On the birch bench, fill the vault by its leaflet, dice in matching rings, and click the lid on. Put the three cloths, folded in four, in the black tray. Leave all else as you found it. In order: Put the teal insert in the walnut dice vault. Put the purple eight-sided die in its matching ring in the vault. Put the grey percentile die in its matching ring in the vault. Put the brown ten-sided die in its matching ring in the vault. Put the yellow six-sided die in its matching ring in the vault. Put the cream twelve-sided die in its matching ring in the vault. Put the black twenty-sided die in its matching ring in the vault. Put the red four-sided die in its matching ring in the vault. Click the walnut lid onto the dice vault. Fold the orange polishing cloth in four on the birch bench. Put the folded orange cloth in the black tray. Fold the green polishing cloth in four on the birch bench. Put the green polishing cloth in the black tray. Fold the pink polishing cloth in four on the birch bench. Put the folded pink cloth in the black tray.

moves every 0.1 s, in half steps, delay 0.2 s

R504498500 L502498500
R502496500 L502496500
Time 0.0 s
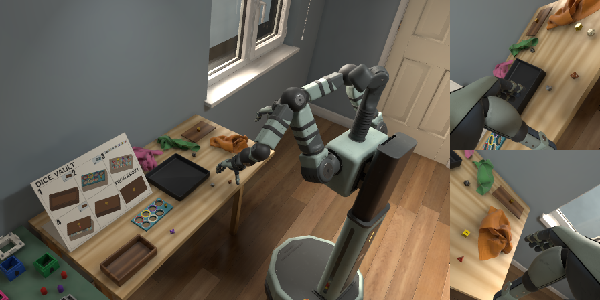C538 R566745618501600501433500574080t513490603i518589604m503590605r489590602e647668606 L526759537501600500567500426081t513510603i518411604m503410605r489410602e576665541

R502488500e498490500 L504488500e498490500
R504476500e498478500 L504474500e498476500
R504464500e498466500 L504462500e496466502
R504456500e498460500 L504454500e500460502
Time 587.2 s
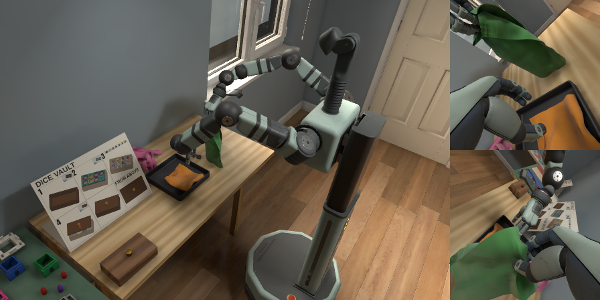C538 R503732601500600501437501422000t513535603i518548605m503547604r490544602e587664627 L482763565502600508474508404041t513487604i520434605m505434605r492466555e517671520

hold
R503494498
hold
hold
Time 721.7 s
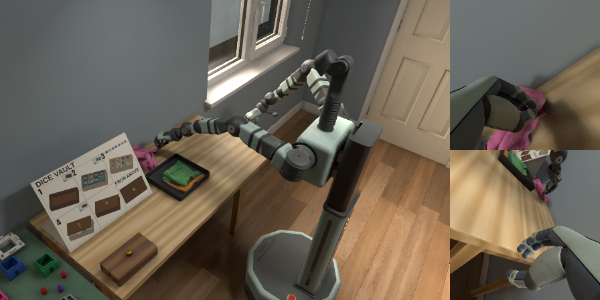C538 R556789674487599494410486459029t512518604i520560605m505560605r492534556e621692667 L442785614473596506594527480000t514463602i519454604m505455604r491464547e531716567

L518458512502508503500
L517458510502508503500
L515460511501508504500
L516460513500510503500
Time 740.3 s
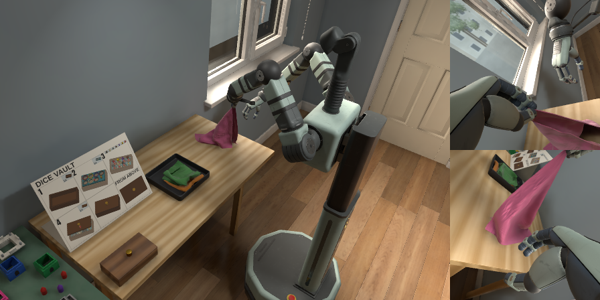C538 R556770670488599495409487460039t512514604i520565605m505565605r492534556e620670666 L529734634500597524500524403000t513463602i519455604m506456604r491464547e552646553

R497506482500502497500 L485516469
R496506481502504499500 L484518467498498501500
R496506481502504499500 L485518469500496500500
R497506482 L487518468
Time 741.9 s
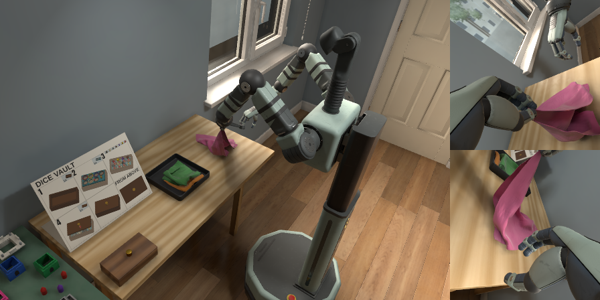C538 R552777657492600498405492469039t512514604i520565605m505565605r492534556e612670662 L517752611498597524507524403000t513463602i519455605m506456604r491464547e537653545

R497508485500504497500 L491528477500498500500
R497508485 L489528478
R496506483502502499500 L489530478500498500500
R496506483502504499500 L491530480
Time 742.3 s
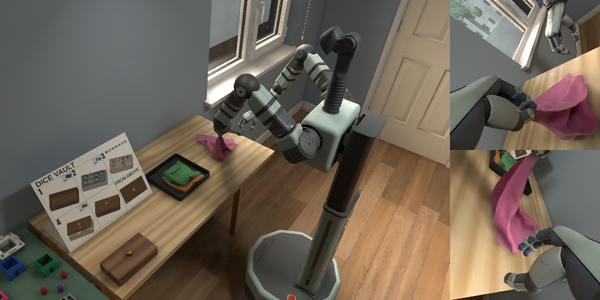C538 R551779655493600498404493471039t512514604i520565605m505565605r492534556e610671661 L515758606498597524508524403000t513463602i519455605m506456604r491464547e533657544

R496508483 L492530479500498500500
R497508485500504497500 L492528479501496502500
R499506488 L494522485
R499504491 L498516490
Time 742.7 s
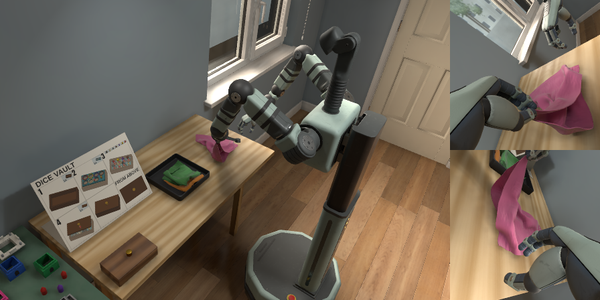C538 R550781651494600499404494473039t512514604i520565605m505565605r492534556e607672659 L513765602497597524510524403000t513463602i519455605m506456604r491464547e528662543

L498506494
hold
hold
hold
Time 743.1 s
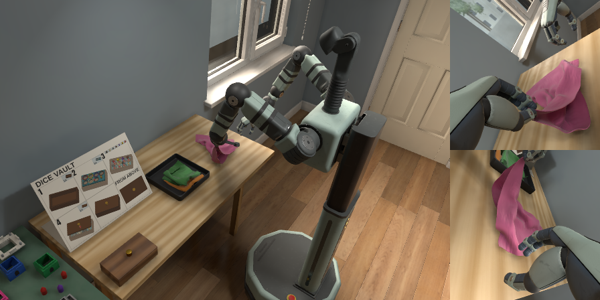C538 R549782650495600499404495474039t512514604i520565605m505565605r492534556e605672659 L512768600497597524511525404000t513463602i519455605m506456604r491464547e526665542

hold
R502498499
R503498500 L503498500
hold
L503498500
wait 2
R499500496500502500500
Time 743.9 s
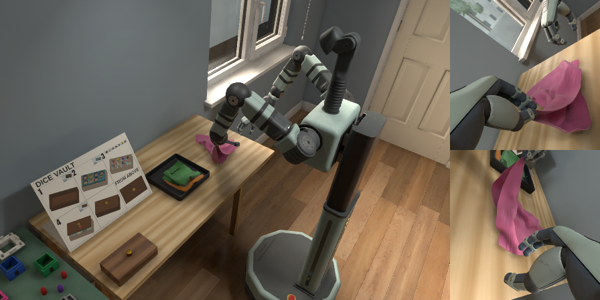C538 R550782650495600499404495474039t512514604i520565605m505565605r492534556e606672659 L512767601497597524511525404000t513463602i519455605m506456604r491464547e526665542

R498504494500504500500
R496506491500506500500
R495508489501508502500
R495508489501510502500
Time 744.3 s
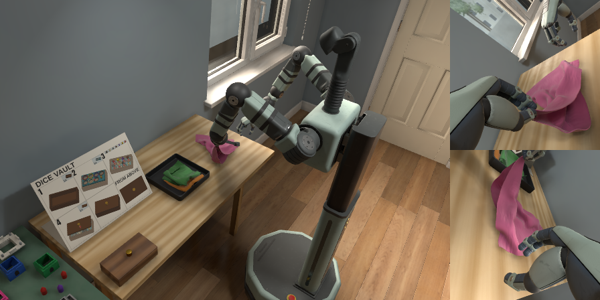C538 R549782650495600499403495476039t512514604i520565605m505565605r492534556e605673659 L512767601497597524511525404000t513463602i519455605m506456604r491464547e526665542

R496508488500508500500
R495508486500508500500
R495508486500508500500
R495508489498508501500
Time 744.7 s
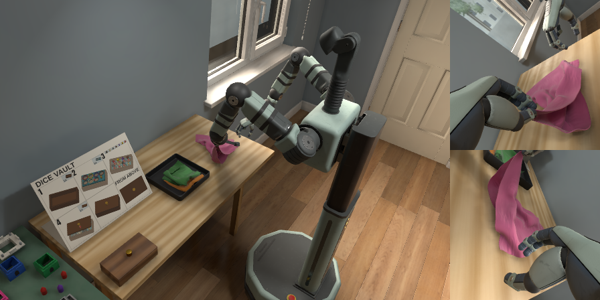C538 R548784648494600499402494482039t512514604i520565605m505565605r492534556e603674658 L512767601497597524511525404000t513463602i519455605m506456604r491464547e526665542

R495508489498508501500
R495508489500508500500
R495510489500508500500
R495510489500508500500
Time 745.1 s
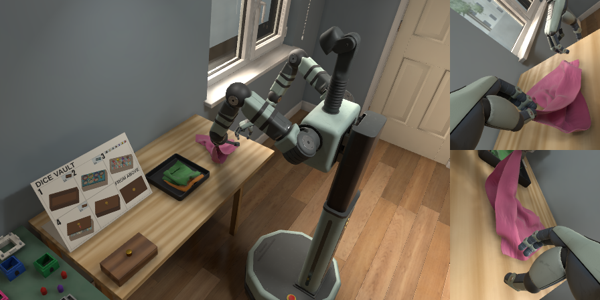C538 R546786645494600499401494488039t512514604i520565605m505565605r492534556e601676657 L512767601497597524511525404000t513463602i519455605m506456604r491464547e526665542

R493512490501508502500
R493514490501508502500
R493516490500508500500
R491518491500506500500
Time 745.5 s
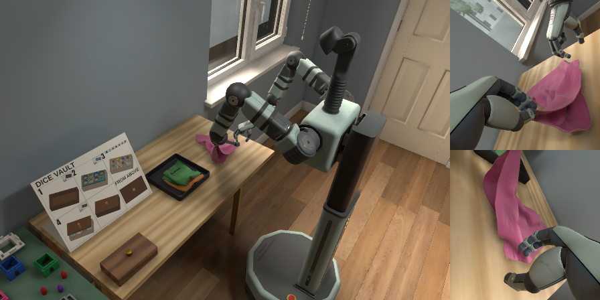C538 R544789643493600500400493494039t512514604i520565605m505565605r492534556e599678656 L512767601497597524511525404000t513463602i519455605m506456604r491464547e526665542

R493518493500506500500
R495516496
R496512498
hold
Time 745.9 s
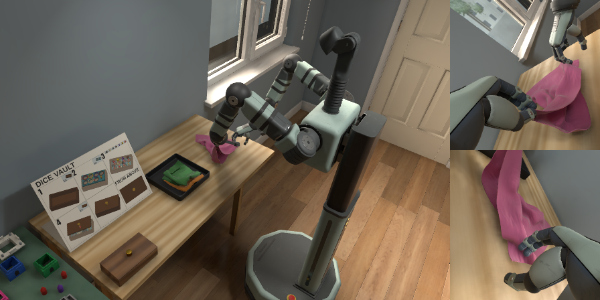C538 R542793642493600500400493499039t512514604i520565605m505565605r492534556e596681654 L512767601497597524511525404000t513463602i519455605m506456604r491464547e526665542

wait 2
R502500499
R502502499
R502504499
R502504499
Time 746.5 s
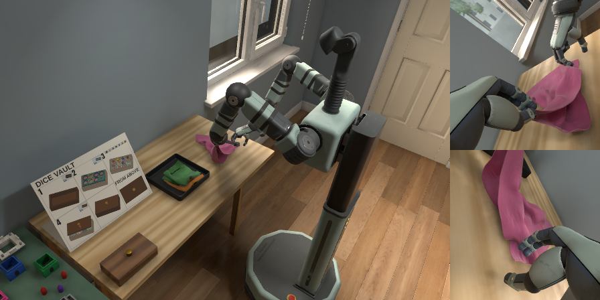C538 R542794641493600500400493499039t512514604i520565605m505565605r492534556e595683654 L512767601497597524511525404000t513463602i519455605m506456604r491464547e526665542

R502504499
R502504499
R502504499
R502504499
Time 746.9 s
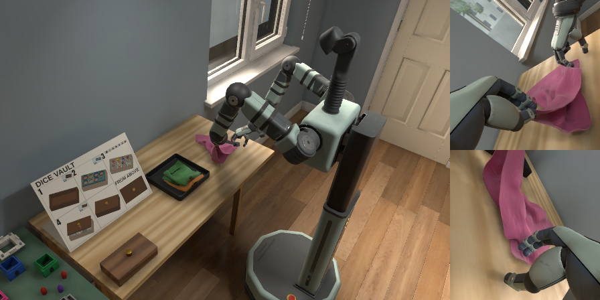C538 R542795641493600500400493499039t512514604i520565605m505565605r492534556e594684654 L512767601497597524511525404000t513463602i519455605m506456604r491464547e526665542

hold
hold
hold
Rt501500500
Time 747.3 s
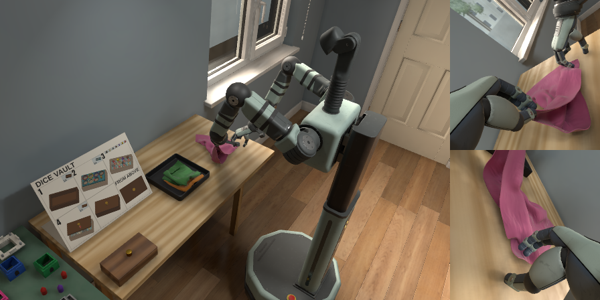C538 R542796641494600500400494499039t512513604i520565605m505565605r492534556e594684654 L512767601497597524511525404000t513463602i519455605m506456604r491464547e526665542

Rt501501500m500499500
R500504500t501504500i500496500m500496500
Rt500508500i500493500m500492500
R497504500t500512500i500490500m500490500
R494502499i500490500m500494500
R494502499t500511500i500495500m500494500
R494502499t500505500i500496500m500496500
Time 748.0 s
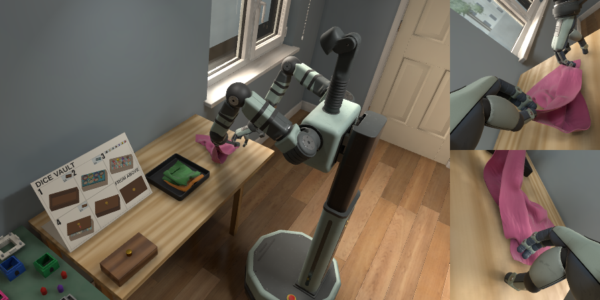C538 R542796641494600500400494499029t512516605i520559605m505558606r492534556e594684654 L512767601496597524511525404000t513463602i519455605m506456604r491464547e526665542

R496502501t500504500
R496502501t501504499i500498500m500498499
R496502501t501510497i499495499m500495498r500500498
R494502499t500503500i500499500m500499500r500499500
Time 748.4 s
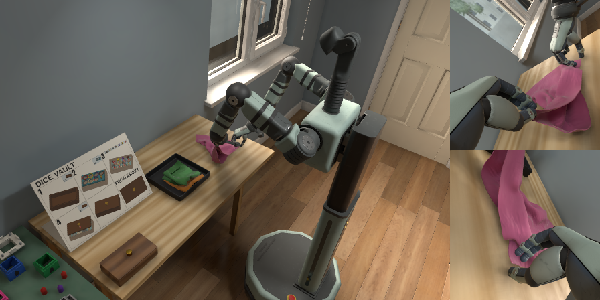C538 R540796641494600500400494499016t512523605i520552605m505552606r492534556e594684653 L512767601497597524511525404000t513463602i519455605m506456604r491464547e526665542

R496500498t500501500i500501500r500500501
R498500497t500501500i500499500m499500500r500500501
R499502498t500506498i500496499m500496499r500500498
Rt501505499m500497499
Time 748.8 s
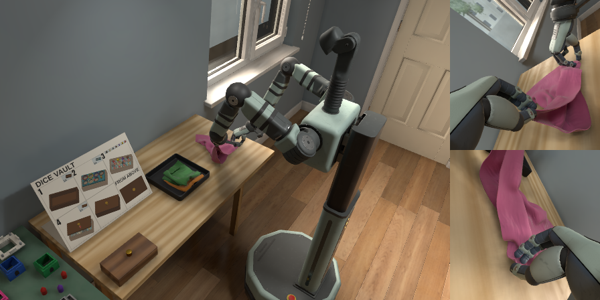C538 R539796641494600500400494499008t513529604i520550605m505550605r492533555e593685653 L512767601497597524511525404000t513463602i519455605m506456604r491464547e526665542

Rt500502500i500498500r500500497
Rt500498500r500500498
Rt500497501m500501501
Rt500502500i500498500m500498500r500501499
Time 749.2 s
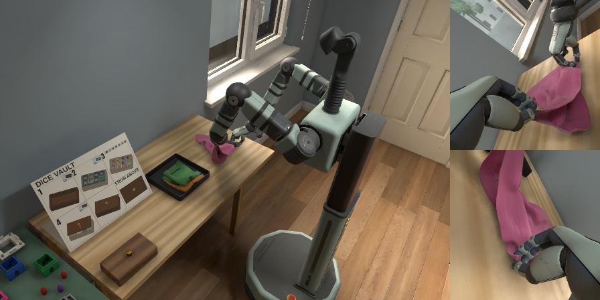C538 R538796641493600500400493499001t513533603i520546605m505547604r492534553e593685653 L512767601497597524511525404000t513463602i519455605m506456604r491464547e526665542

R500500500t501509497i499495498m500496498r500501499
Rt501514495i499493497m500493497r500500498
Rr500500498
Rr500500498
Rm499495498r500500498
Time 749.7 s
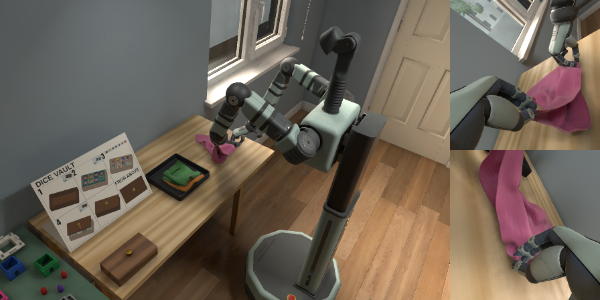C538 R538796641493600500400493499000t513534603i519544604m505546604r492534551e593685653 L512767601497597524511525404000t513463602i519455605m506456604r491464547e526665542

R500500500i499495498r500501498
hold
Rr500501499
Ri498494498m500496498r500501499
hold
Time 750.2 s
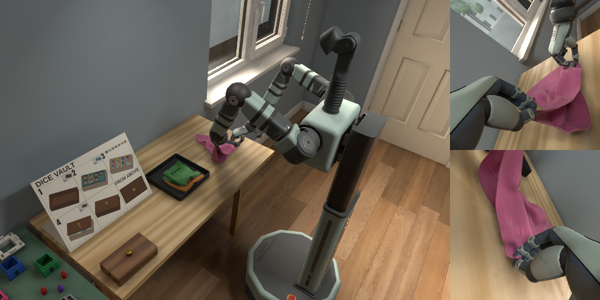C538 R538796641493600500400493499000t514536602i520544604m505543603r492536547e593685653 L512767601497597524511525404000t513463602i519455605m506456604r491464547e526665542

hold
Rt501511496
R502500499
hold
Rm499495498
hold
R503496500500502500500i499493498 L502498499
R503490500 L502494499499498498500
R503486500498504501500t501511495 L502490499500496497500
R503482500497504502500 L502488499500494497500
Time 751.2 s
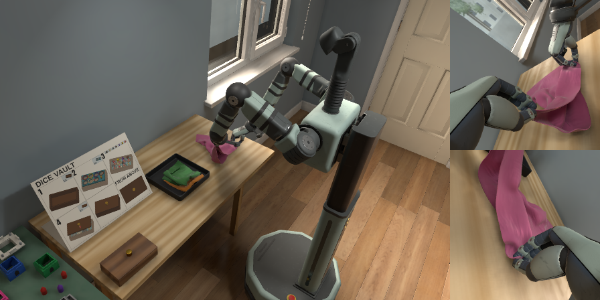C538 R538796641493600500400493499000t514536603i519544605m504542603r492536547e593685653 L512767601497597524511525404000t513463602i519455605m506456604r491464547e526665542

R504478502496504501500 L502486499500494497500
R504476502496504501500 L502484499501494494500
R504476502496504501500 L502484499501494494500
R504474502496506501500 L499484498501494494500
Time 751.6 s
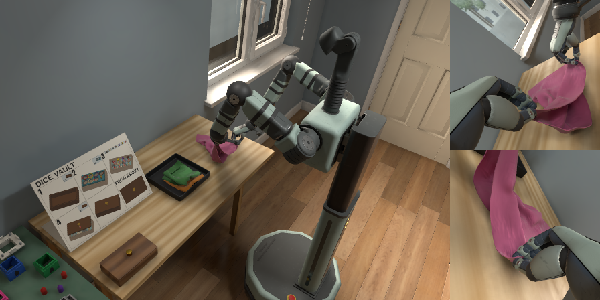C538 R538793642493600498400493502000t514537603i519544605m504541603r492536547e594682653 L512765601498597524515524404000t513463602i519455605m506456604r491464547e527663542

R504472502496506501500 L499482498501492494500
R505470504495506503500 L500482497501492494500
R505468504495506503500 L502480499501492494500
R505468504494506502500 L502478499501492494500
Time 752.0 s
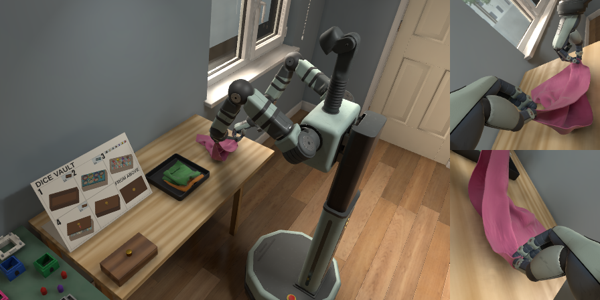C538 R539787642492600495400493506000t514537603i519544605m504541603r492536547e597678654 L511762601501597525521524405000t513463602i519455605m506456604r491464547e528660540

R505466504494506502500 L502478499501490494500
R507464503494508502500 L500478497501490494500
R505462504494508502500 L502478499500490493500
R505462504494506502500 L500476497501490492500
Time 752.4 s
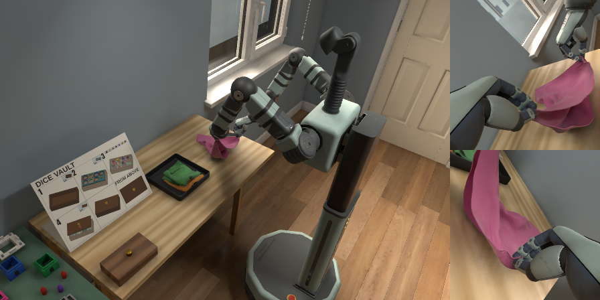C538 R540781643490599491401491511000t514537603i519544605m504541603r492536547e601673655 L511758601503597526528524407000t513463602i519455605m506456604r491464547e530657539

R505462504494508502500 L500476497501490492500
R507462503494508502500 L499476498503490493500
R507460503494508502500 L500476500501490494500
R507460503491508501500 L500474497500488493500
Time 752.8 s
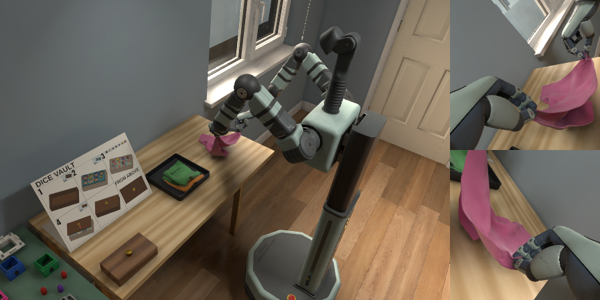C538 R541773644488599487402491518000t514537603i519544605m504541603r492536547e605667655 L511753600507596527536522409000t513463602i519455605m506456604r491464547e533653537

R506460505492508503500 L502474499501488492500
R506460505494508502500 L502474499501490492500
R505460504494508502500 L499474498501490492500
R505458504492508503500 L500474497501488492500
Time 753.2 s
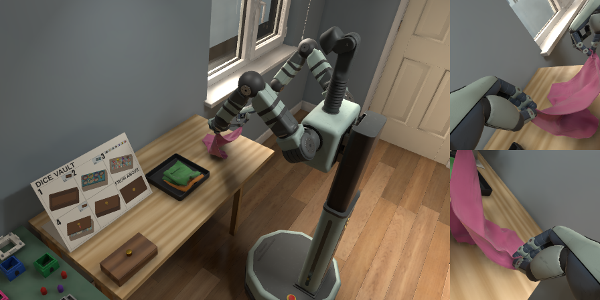C538 R541765645486597483403490524000t514537603i519544605m504541603r492536547e611661655 L511748600510595528545521413000t514463602i519455605m506456604r491464547e536649535

R507460503492508503500 L500474497501488492500
R508460504493508500500 L502476499500490493500
R506460505493508500500 L502476499501490494500
R505460504494508502500 L500476497503488493500
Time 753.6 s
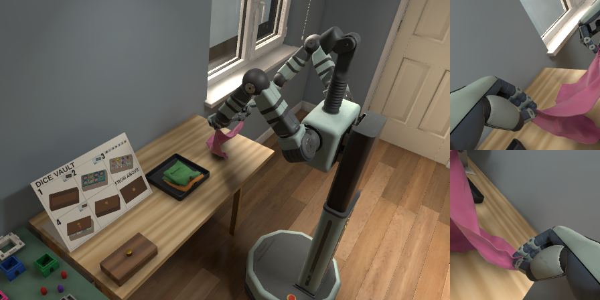C538 R542756646483596479405490530000t514537603i519544605m504541603r492536547e617656655 L511743600514594530553518417000t514463602i519455605m506456604r491464547e539646533

R507460503494508502500m500496499 L499474498501488492500
R507460503494508502500 L499476498501490492500
R506462505494508502500t500511495 L500476497501490494500
R505464504494506502500i498493497 L500478497501490494500
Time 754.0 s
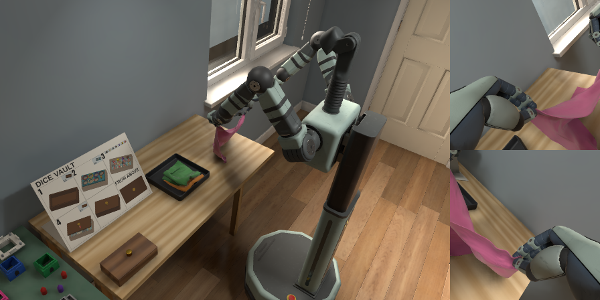C538 R543748647481595475407491537000t514537603i519544605m504541603r492536547e623651653 L511738600516593532560516422000t514463602i519455605m506456604r491464547e543642531

R507464503494506502500 L500478497500490493500
R507464503494506502500 L499478498501490492500
R505466504494506502500t501512495 L500478497503492493500
R504466502494506502500 L500480497501492494500
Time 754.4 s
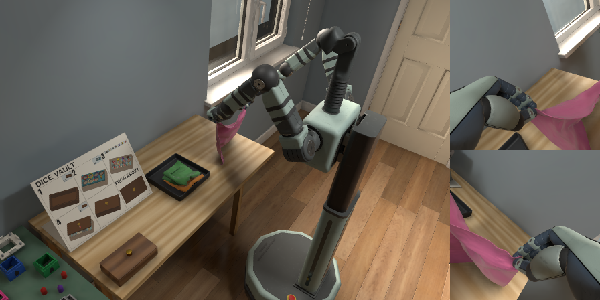C538 R544740648478593472410491542000t514537603i519544605m504541603r492536547e628648651 L510733600519592533567513427000t514463602i519455605m506456604r491464547e546640530

R504468502496506501500 L500482497501492494500
R506470501496506501500i499492497 L502482499501492494500
R504472502497506502500 L502482499502494496500
R504474502497506502500 L502484499500494497500
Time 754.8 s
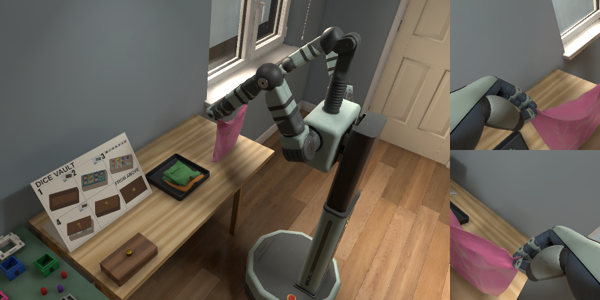C538 R545733649476592469412492546000t514537603i519544605m504541604r492536547e633645650 L510729600521591535572510431000t514463602i519455605m506456604r491464547e549638529

R506476501496504501500 L500486497499494496500
R504478499496504501500 L500486497499494496500
R503482500 L500488497500496497500
R503484500498504501500 L502490499500496497500
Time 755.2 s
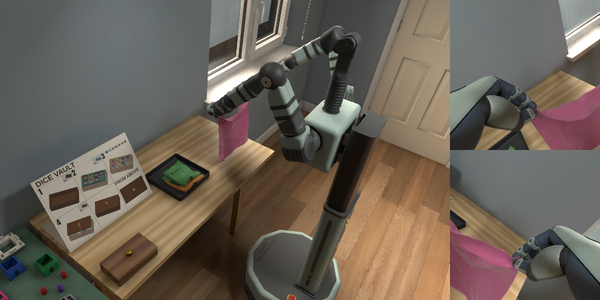C538 R546727650473591467414493550000t514537603i520543605m504541604r492536547e637643648 L510726600522590537575508434000t514463602i519455605m506456604r491464547e551637528

R503488500
R502494499 L502496499502498499500
hold
hold
